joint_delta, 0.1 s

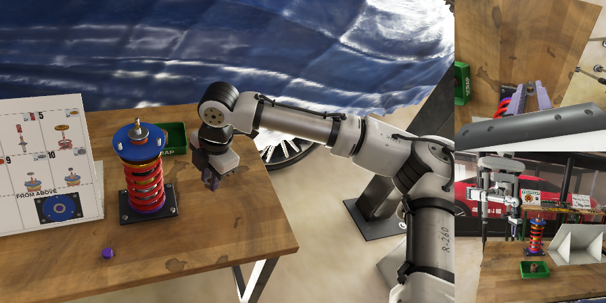R joints 55 91 -91 106 90 -88 -54, 731 -14 861, 1 1 -100, -97 -26 -1, 23. Torso joints 607. Camera 320 185 1446, 60 -34 -73, -40 -91 10

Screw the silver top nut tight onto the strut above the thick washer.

R480536555482551456345490 T501
